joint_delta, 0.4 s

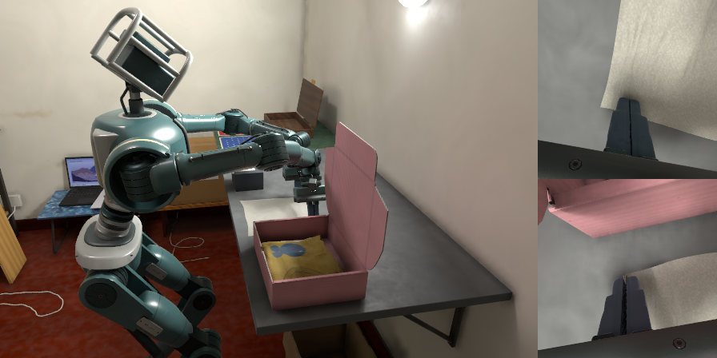R joints 99 -1 -122 62 -78 85 -32, 532 -69 16, 0 -38 -93, -100 0 0, 2. L joints 81 29 -88 78 83 -86 -41, 540 146 13, 1 0 -100, -100 0 -1, 0. Torso joints 310. Base. Camera 160 -1149 666, 19 90 -40, 98 -20 0

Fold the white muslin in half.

R498501499499500500499503 L506495505497507487501520
